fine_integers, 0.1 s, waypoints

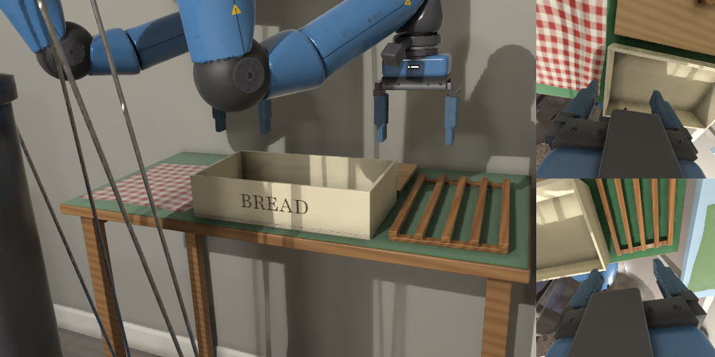R 358 -417 935, 0 0 -100, 0 -100 0, 94. L 457 -52 914, 0 0 -100, 0 -100 0, 94. Base. Camera -454 -566 1124, 85 43 -30, 44 -90 -6
35780,-41656,93461,31413,-47,51,9400,45660,-5170,91437,-31413,0,-20,9400,0,0,0

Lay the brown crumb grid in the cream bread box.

38338,-42563,92594,31411,-46,30,6800,45536,-4354,91449,-31459,1510,-280,9000,92,30,-3
